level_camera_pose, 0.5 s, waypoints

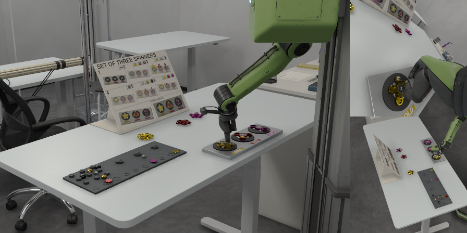R 190 637 1638, 17 99 0, 5 -1 100, 5, tips 17 32 107, 18 61 108, 7 44 67, -10 41 60. Camera 668, 0 32 95, 100 0 0
R547659660517599500505499600005t500500500i500500500m500500500r500500500

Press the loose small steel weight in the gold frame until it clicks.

R548659659514599500505499600000t500505499i501490499m500500507r500499506
